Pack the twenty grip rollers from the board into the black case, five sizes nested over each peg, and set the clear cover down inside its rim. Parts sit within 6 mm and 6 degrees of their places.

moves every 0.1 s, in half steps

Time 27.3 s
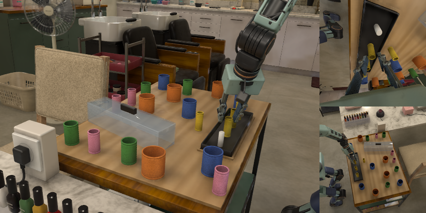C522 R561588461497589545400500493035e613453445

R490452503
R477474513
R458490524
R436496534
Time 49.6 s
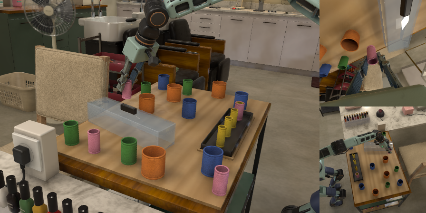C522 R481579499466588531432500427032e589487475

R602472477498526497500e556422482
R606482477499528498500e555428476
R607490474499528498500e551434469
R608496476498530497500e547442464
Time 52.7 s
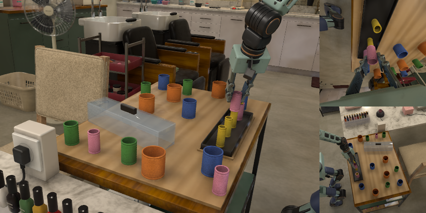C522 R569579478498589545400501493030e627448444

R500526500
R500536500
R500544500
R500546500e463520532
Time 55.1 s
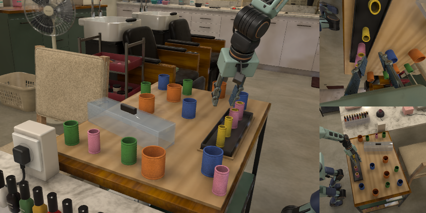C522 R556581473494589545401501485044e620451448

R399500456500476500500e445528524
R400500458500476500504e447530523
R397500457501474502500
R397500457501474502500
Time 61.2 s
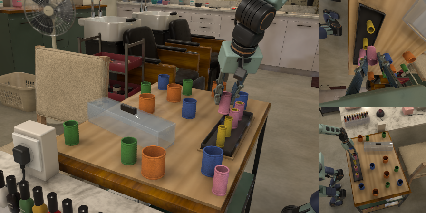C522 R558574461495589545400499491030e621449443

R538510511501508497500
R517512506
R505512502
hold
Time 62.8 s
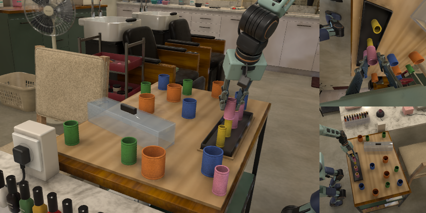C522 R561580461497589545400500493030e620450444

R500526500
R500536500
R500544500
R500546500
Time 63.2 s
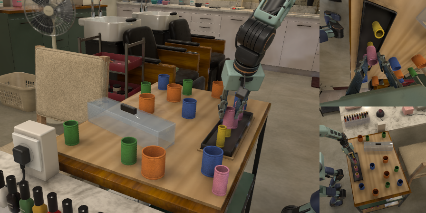C522 R561588461497589545400500493030e614453447

R500540500
R500530500
R502518499
R500512500
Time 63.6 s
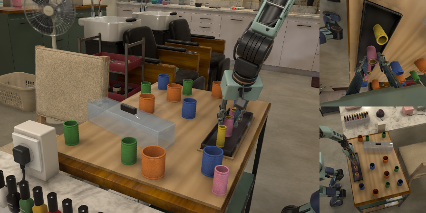C522 R561594461497589545400500493030e608457449

R500506500
hold
hold
R500500500500500500513
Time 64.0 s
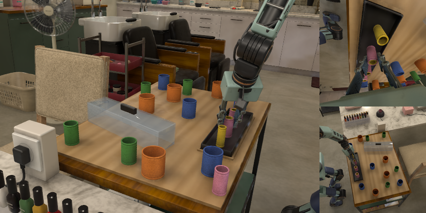C522 R561594461497589545400500493030e607457449

hold
hold
hold
R500488500
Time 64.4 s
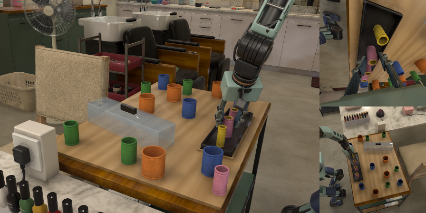C522 R561594461497589545400500493044e607457449

R500464500
R499446498e548472487
R500442496e550474483
R496454484500496500500e538480481
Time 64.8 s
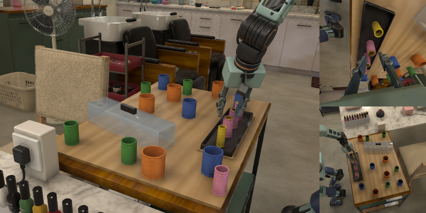C522 R561583461496589545400500493044e616452446

R489474465500492500500
R485490444500486500500
R479498422500478500500
R477500410502470499503
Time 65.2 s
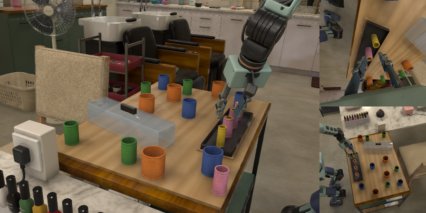C522 R557581447490589544402499480044e617451442

R473502403502466499500
R472502406500466500504e474510487
R473500407498466501500
R474500409499464498500
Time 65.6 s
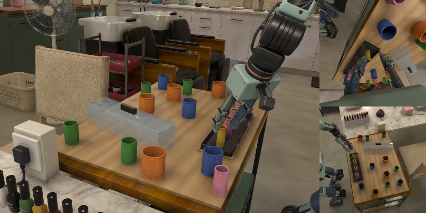C522 R552581426479589541411500455048e611453438

R475500406499464498500
R474500405498464501500
R473500403498464501500e465516483
R475502406500468500500e461520483
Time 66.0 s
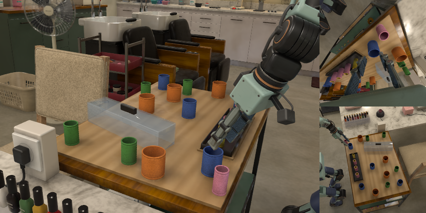C522 R547581405470589534426500433048e605456434

R476504422500476500500e467520482
R482502436498482501500e474516483
R488502459498488501500
R492506474
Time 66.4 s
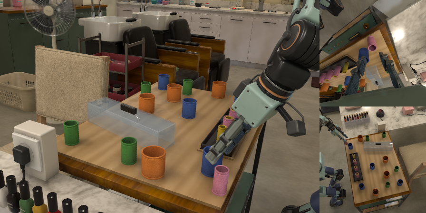C522 R543581393466589530434500425048e598459430

R496510489
R500508496
hold
hold
hold
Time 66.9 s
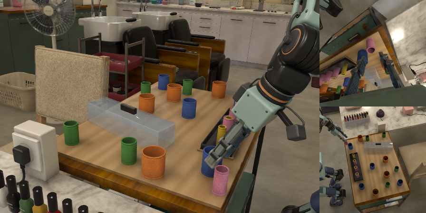C522 R543583392466589530434500425048e597460429

hold
hold
R502516499
R503534498
R502546499
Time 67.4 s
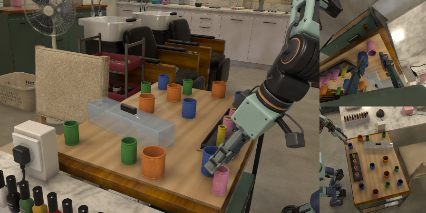C522 R543587392466589530434500425048e594462428

R502548499500498500500
R500538500
R500526500500500500460
R500514500500500500460
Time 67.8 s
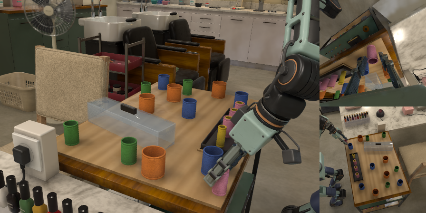C522 R544595392466589530434500425042e589466426

R500506500500500500460
R500502500498500501463
hold
hold
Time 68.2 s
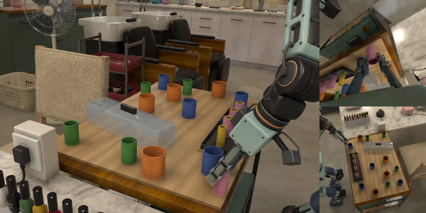C522 R544595392465589530434500425030e589467426

hold
hold
R500474500
R501444502500502500500e535472517
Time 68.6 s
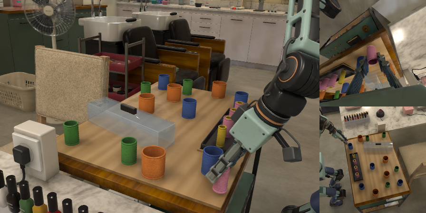C522 R543592392465589529434499425030e590465427

R504420516502510499500e552462523
R506414535502522499500e561458523
R511430556500530500500
R516454576500536500500
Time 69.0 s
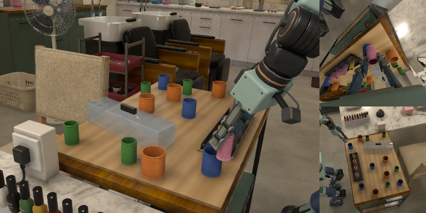C522 R545576401471589534423499437030e603457432

R516478585502538499500
R516492585502538499500
R517498582502538499500
R518500584502538499500e512496521
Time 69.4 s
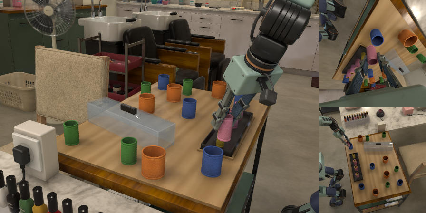C522 R549574419482589542408500461030e610453435

R518500584500538500500e511496524
R517502587500536500500e514496520
R518502584500534500500e513496518
R516504576502528499500e510498517
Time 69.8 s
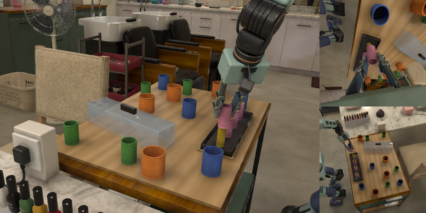C522 R552574438494590544401500486030e613452440

R512506558503518501500e505500513
R507508537503510501500
R503510517
R501512506500502500500
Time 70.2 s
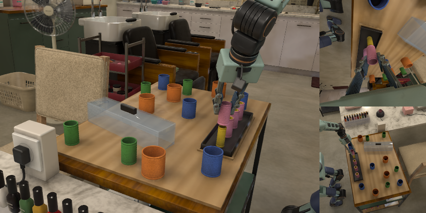C522 R554576445497589546400500493030e613452442

hold
hold
hold
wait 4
R500504500
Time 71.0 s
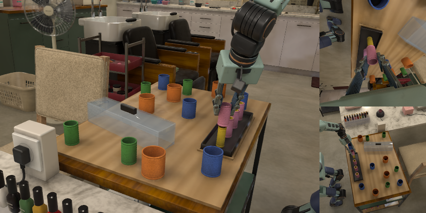C522 R554577445497589545400500493030e613453442

R498506501
R498508501
R500510500
R500512500
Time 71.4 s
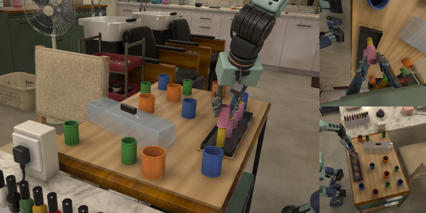C522 R553578445497589545400500493030e611453443

R499516498
R499526498
R500536500
R501544502
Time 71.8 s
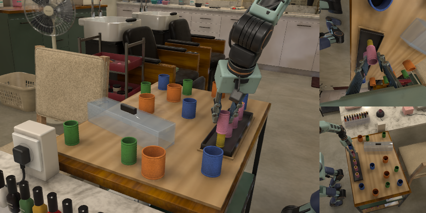C522 R553584445497589546400500493030e607456444

R500544500
R500538500
R500530500
R500520500
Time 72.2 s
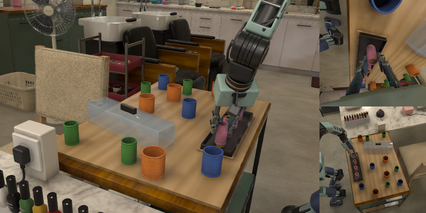C522 R553592445497589546400500493030e600460444

R500512500
R500506500
hold
hold
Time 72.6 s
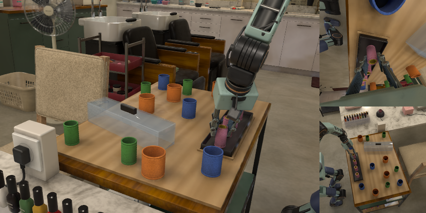C522 R553594445497589546400500493030e599461445

R500500500500500500513
hold
hold
hold
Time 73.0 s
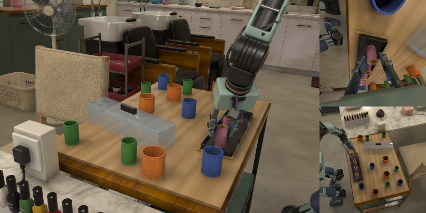C522 R553594445497589546400500493043e599461445

R500496500
R500476504
R499454514e541476507
R496446546
